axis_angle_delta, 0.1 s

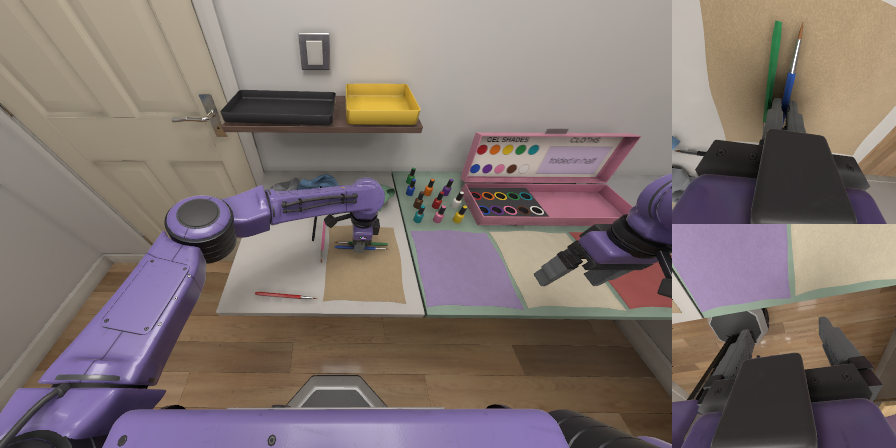R 334 -470 175, 0 0 -100, 0 -100 0, 94. L 515 -71 21, 0 1 -100, -100 4 0, 9. Base. Head 0 50. Camera 127 0 588, 64 0 -77, 0 -100 0

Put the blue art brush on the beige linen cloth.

right position: 0.0 0.0 0.0
left position: 0.1 0.1 -0.7; rotation: 0.07 -0.97 -0.25 0.3; gripper: 0.7
base: 0.0 0.0 0.0
